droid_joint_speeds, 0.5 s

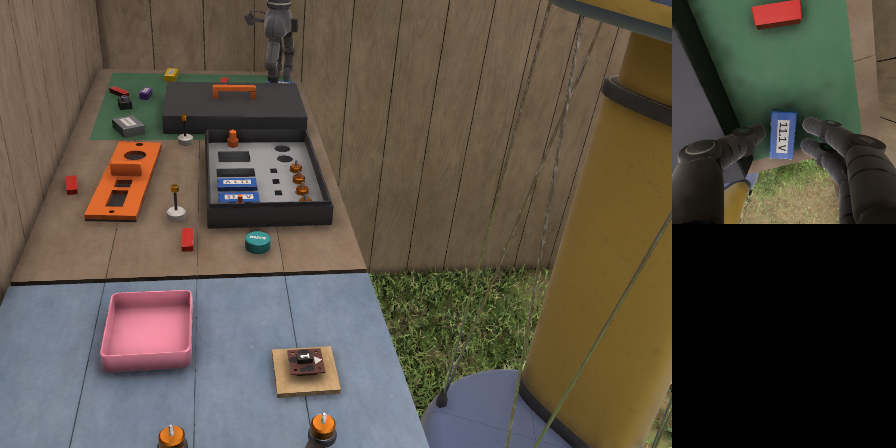R joints 78 101 -126 95 -43 -2 -146, 266 -862 837, -1 0 -100, -66 -75 1, 47, tips 0 -36 177, 15 34 178, -15 34 178. Torso joints 914. Base. Camera 1038 614 1412, -48 -71 -52, -85 52 7

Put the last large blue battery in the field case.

[-0.09, -0.03, 0.04, -0.01, 0.05, 0.01, 0.02, 0.69, 0.000, 0.000, 0.000, 0.000, 0.000, 0.000, 0.000, 0.000, 0.000, -0.002, 0.000, 0.000, 0.000]
